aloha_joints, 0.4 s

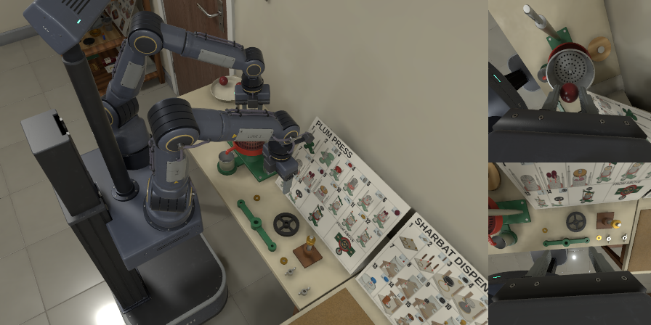R joints -58 7 -69 112 -15 63 -4, 359 -306 242, 0 0 -100, -1 -100 0, 74. L joints -59 44 -36 85 7 67 86, 442 -35 238, 1 0 -100, 86 -51 0, 37. Torso joints 512. Base. Camera -111 -887 1236, 33 54 -78, 85 -53 -1
[-1.034, 0.769, -0.621, 1.478, 0.121, 1.177, 1.501, 0.34, -1.009, 0.117, -1.203, 1.955, -0.266, 1.091, -0.063, 0.68, 0.512, 0.000, 0.000, 0.000]

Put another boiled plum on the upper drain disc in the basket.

[-1.002, 0.819, -0.600, 1.539, 0.139, 1.064, 1.483, 0.32, -1.009, 0.117, -1.203, 1.955, -0.265, 1.091, -0.063, 0.68, 0.512, 0.000, 0.000, 0.000]
